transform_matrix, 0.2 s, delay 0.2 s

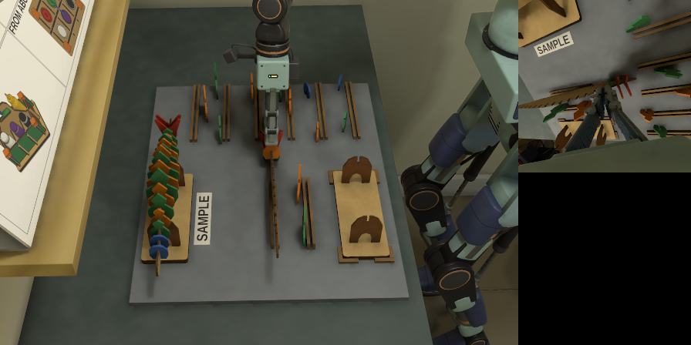R 547 85 98, 3 24 -97, -8 -97 -24, 3. Base. Camera 672 1150 1097, -6 -69 -72, -99 10 -1
matrix: 0.997 -0.076 0.035 0.547 -0.082 -0.967 0.241 0.085 0.015 -0.243 -0.970 0.098; gripper: 0.003
base: 0.000 0.000 0.000

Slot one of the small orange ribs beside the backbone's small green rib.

matrix: 0.997 -0.075 0.031 0.548 -0.080 -0.968 0.238 0.092 0.012 -0.239 -0.971 0.093; gripper: 0.000
